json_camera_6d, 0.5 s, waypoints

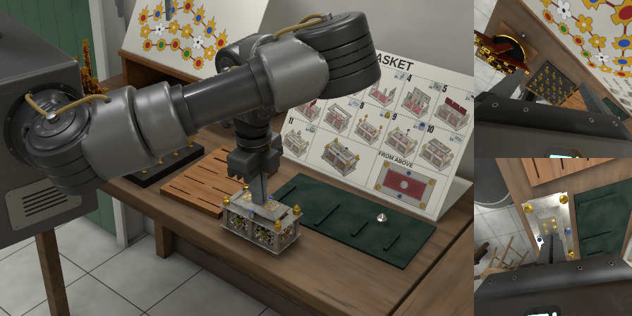R 43 73 1209, 10 82 57, 62 -49 61, 4. L -224 -351 1525, 0 85 52, 98 11 -17, 110. Base. Camera 788, 1 -85 -52
{"right": {"position": [0.043, 0.073, 1.209], "rotation": [-0.777, -0.293, 0.557, 0.622, -0.493, 0.609], "gripper": 0.004}, "left": {"position": [-0.224, -0.351, 1.525], "rotation": [0.196, -0.511, 0.837, 0.981, 0.105, -0.166], "gripper": 0.110}, "base": [0.000, 0.000, 0.000]}

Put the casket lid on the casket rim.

{"right": {"position": [0.043, 0.075, 1.213], "rotation": [-0.778, -0.324, 0.538, 0.628, -0.429, 0.650], "gripper": 0.000}, "left": {"position": [-0.224, -0.351, 1.525], "rotation": [0.196, -0.512, 0.837, 0.981, 0.105, -0.166], "gripper": 0.110}, "base": [0.000, 0.000, 0.000]}
